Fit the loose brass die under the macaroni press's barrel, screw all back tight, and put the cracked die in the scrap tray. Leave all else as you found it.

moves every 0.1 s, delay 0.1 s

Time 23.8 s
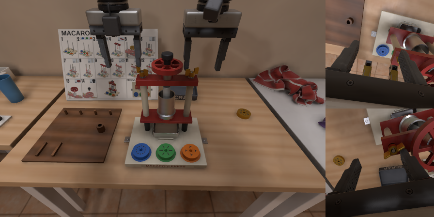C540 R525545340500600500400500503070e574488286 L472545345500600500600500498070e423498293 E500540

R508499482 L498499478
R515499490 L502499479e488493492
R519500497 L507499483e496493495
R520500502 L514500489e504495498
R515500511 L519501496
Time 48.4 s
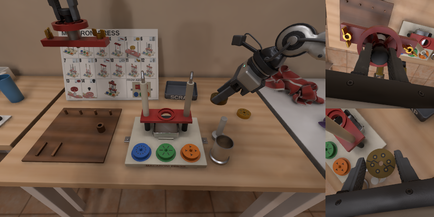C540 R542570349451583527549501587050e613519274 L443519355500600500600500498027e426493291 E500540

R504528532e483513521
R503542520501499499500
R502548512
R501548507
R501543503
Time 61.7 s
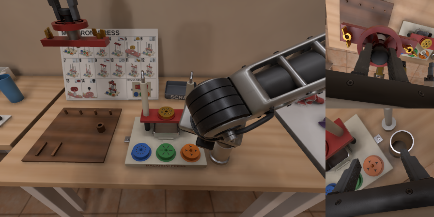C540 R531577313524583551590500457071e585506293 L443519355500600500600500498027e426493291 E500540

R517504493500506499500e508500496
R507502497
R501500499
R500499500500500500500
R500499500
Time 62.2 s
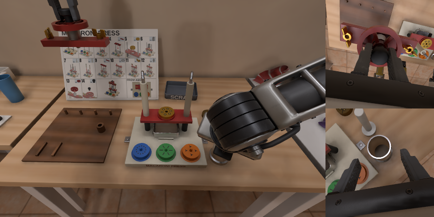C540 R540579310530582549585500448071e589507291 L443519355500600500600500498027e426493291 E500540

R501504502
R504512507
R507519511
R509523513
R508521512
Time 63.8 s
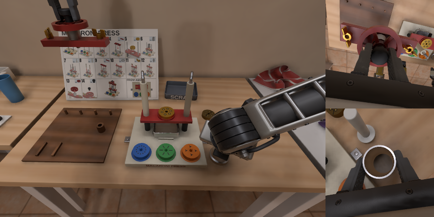C540 R544592317530582549585500448050e592514292 L443519355500600500600500498027e426493291 E500540

R500499500500500500490
hold
hold
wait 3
R499486499
R495472500500498500500
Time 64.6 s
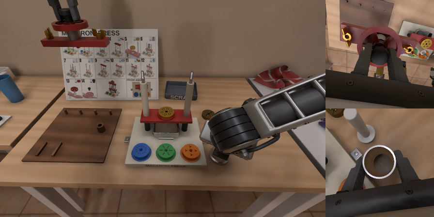C540 R544592317530582549585500448050e592514292 L443519355500600500600500498027e426493291 E500540

R483464503500494501500
R469462505500489501500
R458466507499485500500e478479503
R452473508499483500500e473482506
R450476509500482501500e473487507
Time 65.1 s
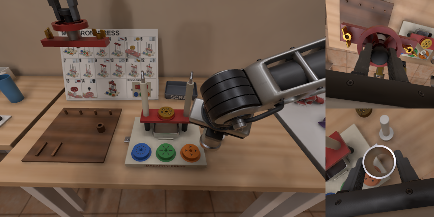C540 R532575320522583551592500462050e588504291 L443519355500600500600500498027e426493291 E500540

R450475510501482501500e474490506
R452477514502482500500e475492505
R457480521502484500500e477496505
R473488534502490500500e486503506
R489498542501496501500e493509506
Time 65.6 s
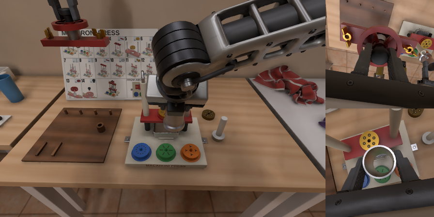C540 R504562329503582556600500496050e572500295 L443519355500600500600500498027e426493291 E500540

R499506535501499501500
R501508522
R501505509
R502501502
hold
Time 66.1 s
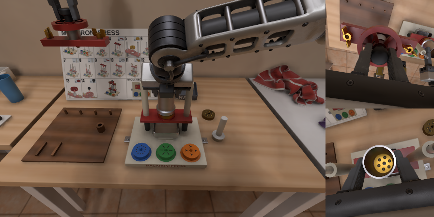C540 R502565342501582557600500498050e571504297 L443518355500600500600500498027e426493291 E500540

R501499500
hold
R500501499
R501502498
R501503499
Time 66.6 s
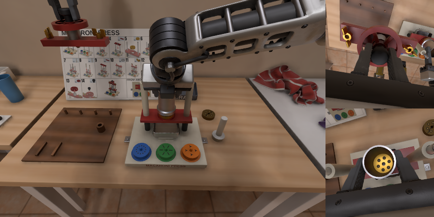C540 R503565342501582557600500497050e571504297 L443518355500600500600500498027e426493291 E500540

R500503499
R500503499
R500503499
R500503499
R500503499
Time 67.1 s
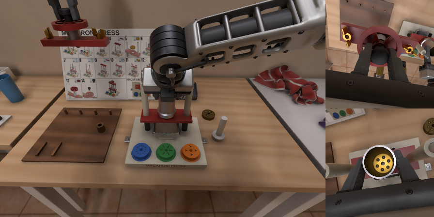C540 R503568342501582557600500497050e571505297 L443518355500600500600500498027e426493291 E500540

hold
R500500500
hold
hold
R500499499
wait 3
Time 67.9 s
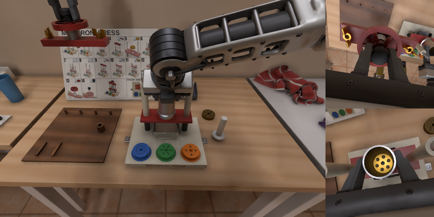C540 R503568342501582557600500497050e571505297 L443518355500600500600500498027e426493291 E500540

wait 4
R500500500500500500516
hold
R500500499
hold
R500497498
R500488493
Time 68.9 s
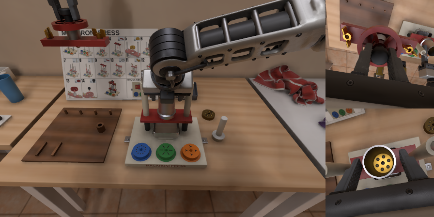C540 R503568342501582557600500497066e571505298 L443518355500600500600500498027e426493291 E500540

R500480485
R500475473
R502478467500500500495
R515495470
R530512478500500500495
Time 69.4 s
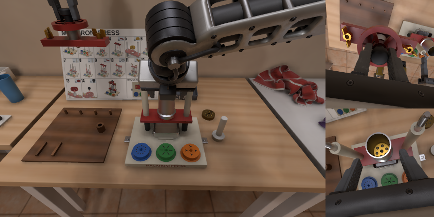C540 R503558332501582558600500498062e573499294 L443518355500600500600500498027e426493291 E500540

R541517490e538507488
R547517499499500500496e544510484
R549516502e546514481
R549517502500500499496e545517478
R549516502e543518473
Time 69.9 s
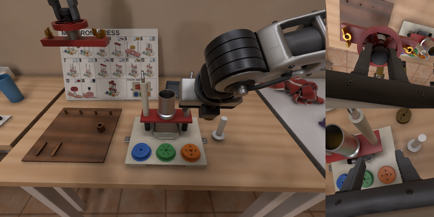C540 R525566326501582557600501498053e594504287 L443519355500600500600500498027e426493291 E500540

R546515502500500500500e538518471
R536512502
R525508501
R513504501
R504501500
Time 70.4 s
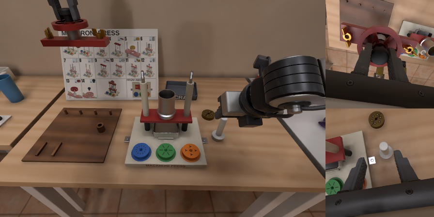C540 R547574327501582557600500498049e613513272 L443518355500600500600500498027e426493291 E500540

hold
hold
R500508505
R501516511
R501521515
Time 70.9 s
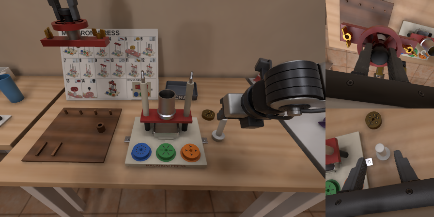C540 R547577330501582557600500498049e612515274 L443518355500600500600500498027e426493291 E500540

R501522516
R501519513
R500513509e496503506
R500507505
R500503502
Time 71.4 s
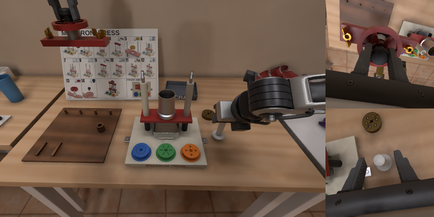C540 R547586336501582557600500498049e610518278 L443518355500600500600500498027e426493291 E500540

hold
hold
R500499500500500500460
R500499500500500500460
R500500500500500500460
R500500500500500500481
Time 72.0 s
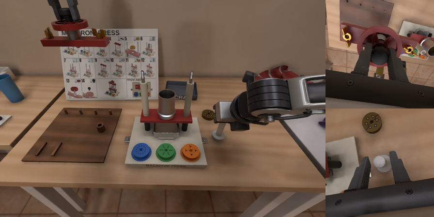C540 R547586336501582557600500498019e610518278 L443518355500600500600500498027e426493291 E500540

hold
hold
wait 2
R500488499
R498476499
R490466497
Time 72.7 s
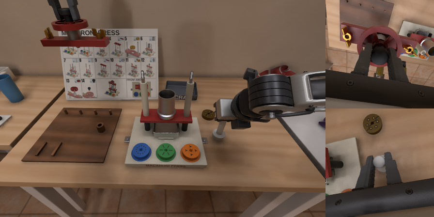C540 R547581336501582557600500498018e610516277 L443518355500600500600500498027e426493291 E500540

R481461495e490477503
R472463493e481474509
R466467491
R464469491
R463469491
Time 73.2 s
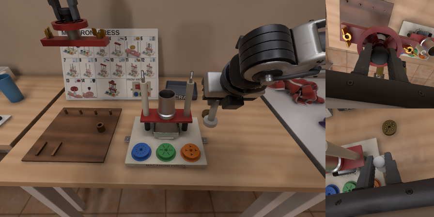C540 R534564333501582557600500498018e603506281 L443518355500600500600500498027e426493291 E500540

R463470491
R463470490e467477508
R463469490e466476505
R463470492
R465473501
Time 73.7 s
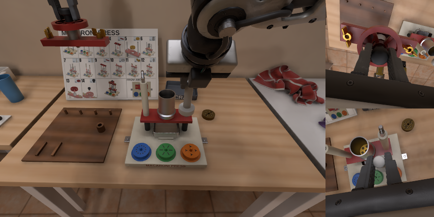C540 R511545327501582557600500498018e581492287 L443518355500600500600500498027e426493291 E500540

R469477512
R482488526
R494498536
R500506530
R501509518
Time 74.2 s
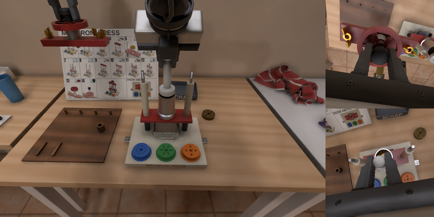C540 R502540339501582557600500497018e572492290 L443518355500600500600500498027e426493291 E500540

R501506507
hold
R500499500
R500499500
hold
R500501499
R500503498
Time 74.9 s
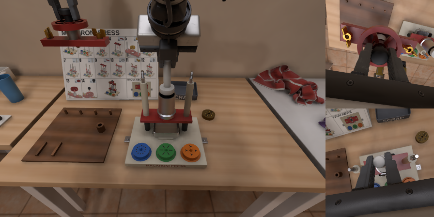C540 R502542343501582557600500498018e571494292 L443518355500600500600500498027e426493291 E500540

R500504498
R501505499
R501505500
R500505500
hold
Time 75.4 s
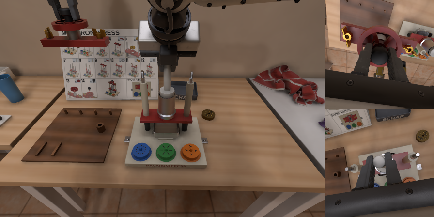C540 R503544342501582557600500498018e572495292 L443518355500600500600500498027e426493291 E500540

hold
hold
R500511499
R500522499
R501529500e499508505
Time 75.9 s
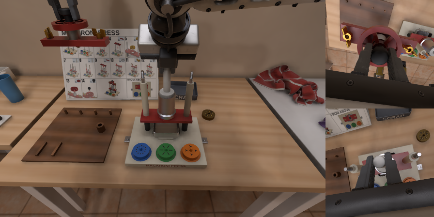C540 R502547342501582557600500498018e572496293 L443518355500600500600500498027e426493291 E500540

R500528500
R500522499
R500515499
R500507499
hold
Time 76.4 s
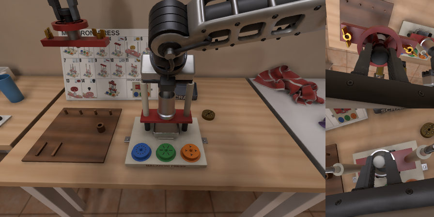C540 R502560342501582557600500498018e571500295 L443519355500600500600500498027e426493291 E500540

hold
R500500500500500500526
hold
hold
hold
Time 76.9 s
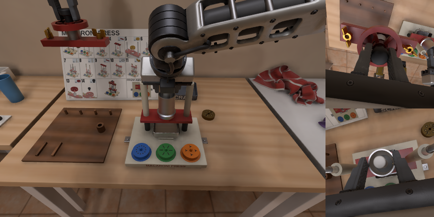C540 R502561342501582557600500498044e571501295 L443519355500600500600500498027e426493291 E500540

R501498499
R501488493
R502477486 L502498499
R509470479497500500503 L511497496
R519469475494500500507 L522497494
R534477477490500500500 L535497492
